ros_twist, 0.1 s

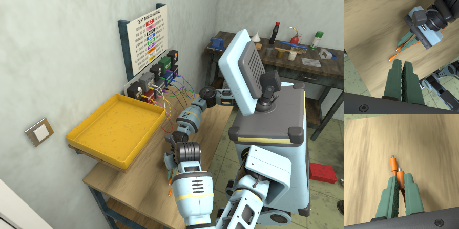R 399 247 52, -11 70 -71, 98 18 2, 10. L 352 300 276, 34 -28 -90, -64 -77 0, 4. Base. Camera 143 738 981, 34 -67 -66, -89 -46 1

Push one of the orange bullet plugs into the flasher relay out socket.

right_twist: {linear: {x: 0.013, y: -0.250, z: 0.085}, angular: {x: 0.05, y: -0.01, z: -0.47}}
right_gripper: {position: 0.000}
left_twist: {linear: {x: 0.000, y: 0.000, z: 0.000}, angular: {x: 0.00, y: 0.00, z: 0.00}}
left_gripper: {position: 0.007}
cmd_vel: {linear: {x: 0.000, y: 0.000}, angular: {z: 0.00}}
